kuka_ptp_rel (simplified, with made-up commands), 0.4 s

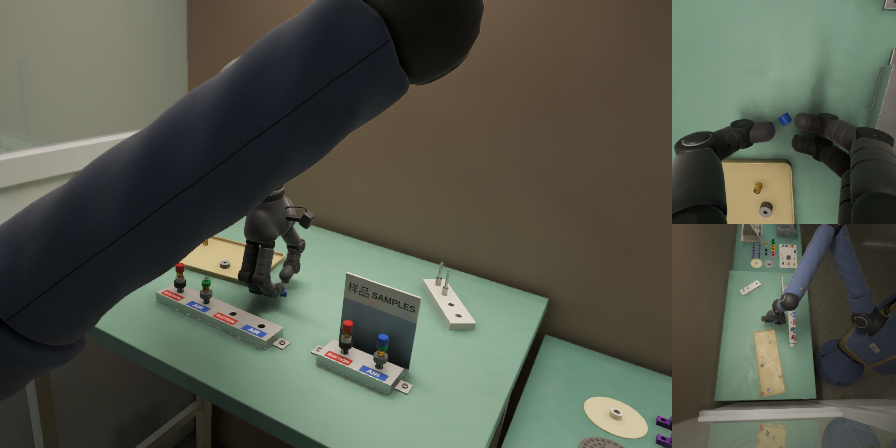R joints 8 129 -14 123 -70 22 -15, 458 -668 20, -2 -16 -99, -71 70 -10, 20, tips 0 -22 158, 15 21 160, -15 21 160. Torso joints 432. Base. Camera -394 -479 501, 88 -30 -37, -28 -95 9

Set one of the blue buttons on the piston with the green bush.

PTP_REL {A1 -0.41, A2 -0.74, A3 -0.40, A4 0.38, A5 0.39, A6 -1.18, A7 0.46}
GRIP(20.0)
